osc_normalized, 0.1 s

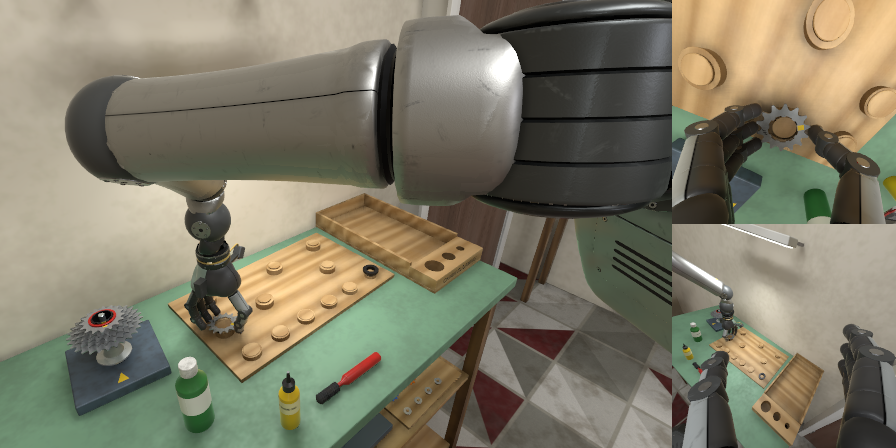R 513 -112 537, 51 81 -28, 85 -43 31, 126, tips 0 -75 145, 23 74 147, 0 74 147, -23 74 147. L 520 475 39, 0 0 -100, -61 -79 -1, 57, tips 0 37 145, 23 -33 146, 0 -38 147, -23 -33 146. Base. Camera -116 427 603, 84 -24 -49, -27 -96 2

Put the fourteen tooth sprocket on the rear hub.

[0.000, 0.000, 0.000, 0.000, 0.000, 0.000, -1.00, 0.000, 0.000, 0.000, 0.000, 0.000, 0.000, 0.000, 0.000, 0.000, 0.000, 0.000, 0.000, -0.002, 0.002, 0.031, 0.000, 0.000, 0.000, 0.33, 0.000, 0.000, 0.000, 0.000, 0.000, 0.000, 0.000, 0.000, 0.000, 0.000, 0.000, 0.000, 0.000, 0.000, 0.000]
